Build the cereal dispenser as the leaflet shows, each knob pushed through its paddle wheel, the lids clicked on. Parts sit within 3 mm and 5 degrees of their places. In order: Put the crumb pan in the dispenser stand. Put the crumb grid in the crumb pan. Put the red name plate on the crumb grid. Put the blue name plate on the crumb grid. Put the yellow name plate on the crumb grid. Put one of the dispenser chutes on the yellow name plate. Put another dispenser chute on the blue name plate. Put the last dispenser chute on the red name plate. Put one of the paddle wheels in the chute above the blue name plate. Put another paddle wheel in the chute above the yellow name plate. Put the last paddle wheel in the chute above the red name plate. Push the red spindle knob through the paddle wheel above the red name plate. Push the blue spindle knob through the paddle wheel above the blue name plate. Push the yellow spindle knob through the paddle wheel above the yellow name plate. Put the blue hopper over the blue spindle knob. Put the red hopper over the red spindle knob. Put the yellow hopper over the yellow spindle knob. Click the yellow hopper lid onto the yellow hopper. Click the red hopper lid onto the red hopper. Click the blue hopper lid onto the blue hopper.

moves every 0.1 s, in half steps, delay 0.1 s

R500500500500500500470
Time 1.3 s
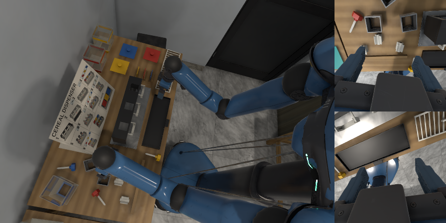C567 R537735369500600500540500592094e604701333 L477735272500600500540500592094e547696239

R509514489501498504500
R522538472503494510500
R534560457506492513500 L502498499
R542574447507490517500
R546580441507488521500
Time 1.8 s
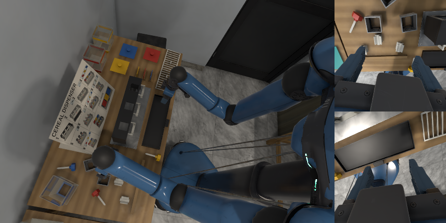C567 R542745362493600503536500593065e614703327 L477735272500600500540500592094e547696239

R546582441507488521500
R544582442506488519500
R544582442504488520500
R540580447504490520500
R530574457503490516500
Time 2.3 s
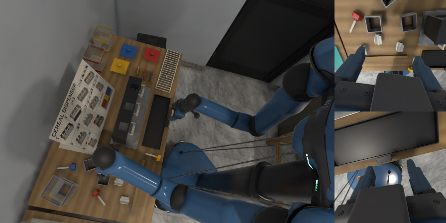C567 R555768346474596507525500597064e642702315 L477735272500600500540500592094e547696239

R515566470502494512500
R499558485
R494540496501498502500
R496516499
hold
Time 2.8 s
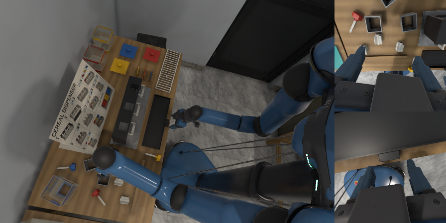C567 R557783341467594507521500598064e649700315 L477735272500600500540500592094e547696239

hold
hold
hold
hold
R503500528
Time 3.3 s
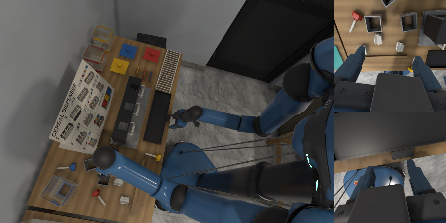C567 R557783341467594507521500598064e649700315 L477735272500600500540500592094e547696239

R508502552498500501500
R507500540
hold
R501500502
hold
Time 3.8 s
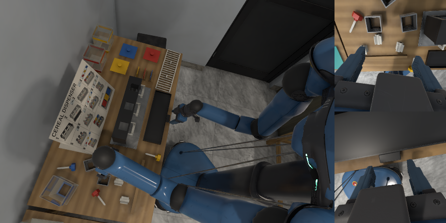C567 R558783348466594506521501598064e646701312 L477735272500600500540500592094e547696239

R500502500
R494516500502500499500
R488532502
R488534502
R490530503
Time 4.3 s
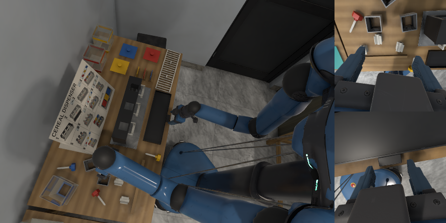C567 R556789348467594507521500598064e643702314 L477735272500600500540500592094e547696239

R490526503
R494524500
R496514499
hold
hold
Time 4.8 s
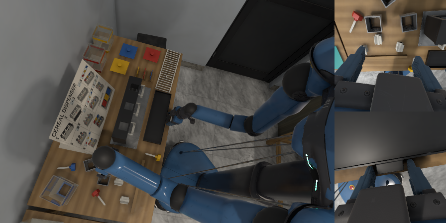C567 R555793349467594507521500598064e639703315 L477735272500600500540500592094e547696239

hold
R500500500500500500460
R500500500500500500460
R500500500500500500460
hold
R500498500500500500460
R500498500500500500490
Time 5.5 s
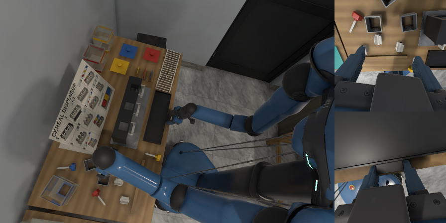C567 R555794349467594507521500598049e639703315 L477735272500600500540500592094e547696239

R497488499501500502490
R491466492501500502490
R482460485500498500500
R474470477
R474482479501498502500
